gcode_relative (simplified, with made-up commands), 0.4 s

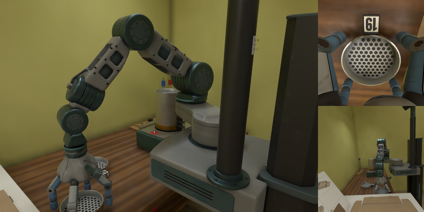R 314 310 29, 0 0 -100, 67 74 -1, 138, tips 0 -78 157, 79 0 158, 0 79 157, -79 0 158. Base. Camera -235 576 478, 65 -72 -26, -74 -67 0

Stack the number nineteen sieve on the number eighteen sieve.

G91 G1 X-0.2 Y0.0 Z-4.8 A0.0 B0.0 C0.0 S130.7
M100 (thumb) 0.0 5.9 0.0
M100 (index) -4.3 0.0 0.0
M100 (middle) 0.0 -5.3 0.0
M100 (ring) 3.9 0.0 0.0
